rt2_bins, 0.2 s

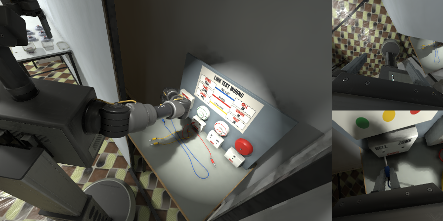R 626 -473 923, 35 -36 -86, -71 -71 0, 13. L 355 168 1539, 0 0 -100, 0 -100 0, 110. Base. Camera -262 -444 1842, 69 3 -72, 13 -99 9

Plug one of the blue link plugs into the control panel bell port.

0 132 125 129 128 128 128 255 128 128 128 128 128 128 0 128 128 128
